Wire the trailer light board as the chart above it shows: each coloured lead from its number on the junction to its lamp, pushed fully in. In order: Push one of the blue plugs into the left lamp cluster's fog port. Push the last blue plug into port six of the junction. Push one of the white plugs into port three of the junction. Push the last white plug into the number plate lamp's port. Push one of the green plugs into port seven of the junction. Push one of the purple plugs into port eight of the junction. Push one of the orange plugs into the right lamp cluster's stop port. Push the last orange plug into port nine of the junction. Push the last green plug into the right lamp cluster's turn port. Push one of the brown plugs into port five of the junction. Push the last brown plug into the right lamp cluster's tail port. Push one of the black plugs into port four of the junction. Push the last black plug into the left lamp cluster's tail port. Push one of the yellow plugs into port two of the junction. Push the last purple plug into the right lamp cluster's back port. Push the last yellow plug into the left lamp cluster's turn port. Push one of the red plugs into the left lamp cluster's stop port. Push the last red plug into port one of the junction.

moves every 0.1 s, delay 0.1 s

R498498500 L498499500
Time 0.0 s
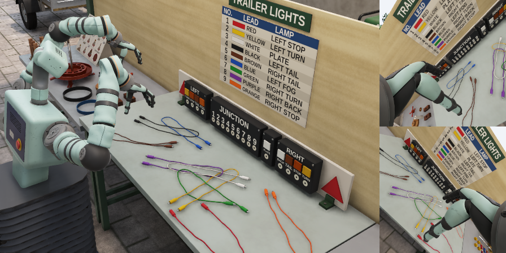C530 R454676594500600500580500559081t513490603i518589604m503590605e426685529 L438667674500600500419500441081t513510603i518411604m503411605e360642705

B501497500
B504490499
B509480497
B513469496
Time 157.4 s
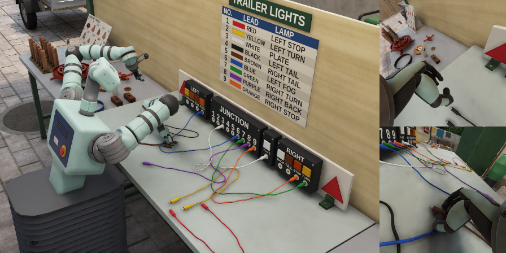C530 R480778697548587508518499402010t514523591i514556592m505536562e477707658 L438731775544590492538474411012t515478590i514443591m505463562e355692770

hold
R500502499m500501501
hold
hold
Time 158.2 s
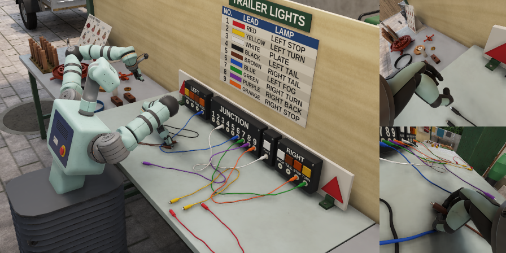C530 R479780697548587509518500402010t515524590i515555591m505537562e477708658 L438731775544590492538474411012t515478590i514443591m505463562e355692770

Rm501500500
hold
Ri500496500
Ri500496501
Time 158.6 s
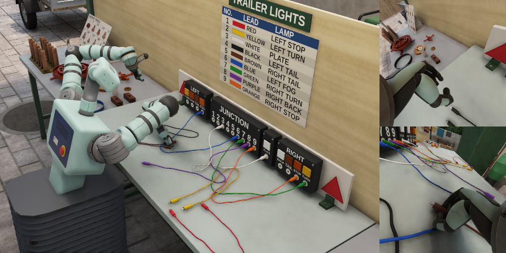C530 R479780697548587509518500402006t516526590i515552591m505537562e477708658 L438731775544590492538474411012t515478590i514443591m505463562e355692770

Rt499498500i500500501
Rt500506497i501494497m500500499
Rt501514494i503488493m500500497
Rt501519491i503484490
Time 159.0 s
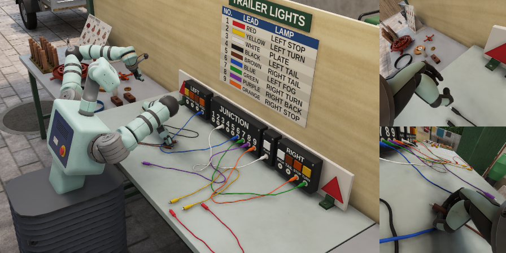C530 R479780697548587508518500402005t516526590i515550591m506537562e477708658 L438731775544590492538474411012t515478590i514443591m505463562e355692770

Rm500500497
Rt501517491m500500497
Ri503485491
Rt501517491m500500497
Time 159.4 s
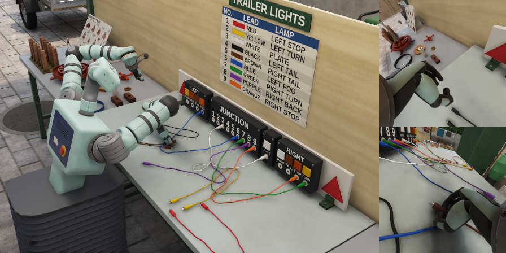C530 R479780697548587509518500402001t516528589i516547590m506537558e477708658 L438731775544590492538474411012t515478590i514443591m505463562e355692770

hold
R500499498
R500495498t501517491m500500498
R501489498500499500500
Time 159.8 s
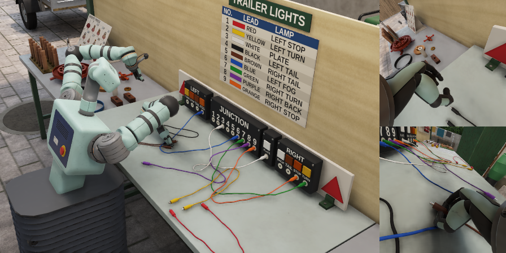C530 R480780697548587509518500402001t516529589i516548590m506537555e477708658 L438731775544590492538474411012t515478590i514443591m505463562e355692770

R502478498500498499500t501516492i503485491m500501498
R505468497499497498500t501512495i502488494
R514461495498496498500t501508497i502492496m500501499e499474488
R524458492498495498500
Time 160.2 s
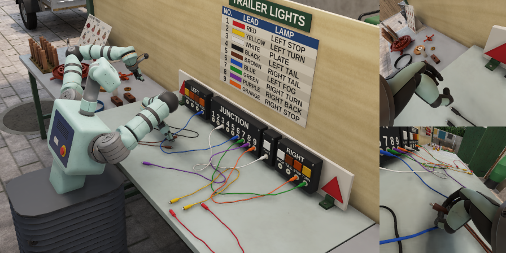C530 R481771697549587509521499402001t514529589i516548591m506538553e476701656 L438731775544590492538474411012t515478590i514443591m505463562e355692770

R533461490497494497500
R539468489497493497500
R545479488497492496500t502511495i500490494
R549490487497491495500t502512494i501488493
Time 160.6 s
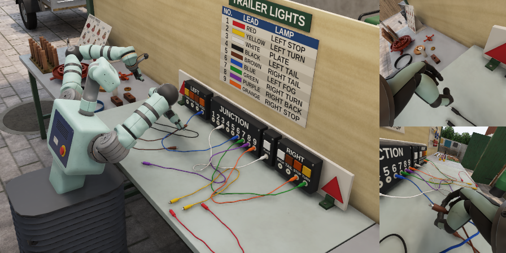C530 R495755693551586510530494405002t514528590i517548592m506538552e477688647 L438731775544590492538474411012t515478590i514443591m505463562e355692770

R551498486497490495500t502514493i501486492
R551503486497490495500t502516492i503485491
R550510487498491495500t503517490i504484489
R546517489498491495500t503518490i504483488
